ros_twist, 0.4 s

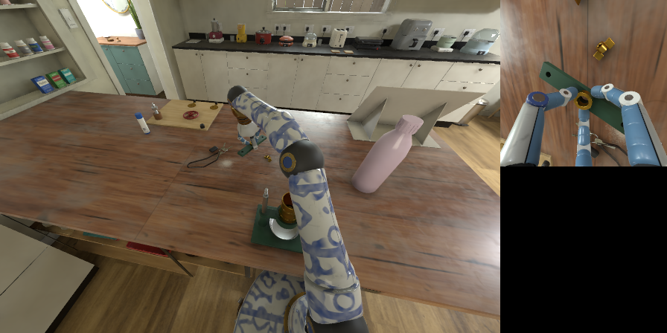R 633 272 72, 28 -16 -95, -81 50 -32, 27, tips 0 -19 145, 19 11 145, -20 13 145. Base. Head 11 46. Camera 20 167 557, 69 13 -72, 19 -98 0

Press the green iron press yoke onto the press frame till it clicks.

twist: {linear: {x: -0.058, y: -0.030, z: 0.119}, angular: {x: 0.18, y: -0.03, z: -0.16}}
gripper: {position: 0.012}
thumb: {thumb_x: 0.000, thumb_y: 0.000, thumb_z: 0.000}
index: {index_x: 0.000, index_y: 0.000, index_z: 0.000}
middle: {middle_x: 0.000, middle_y: 0.000, middle_z: 0.000}
cmd_vel: {linear: {x: 0.000, y: 0.000}, angular: {z: 0.000}}
head: {pan: 0.00, tilt: 0.00}
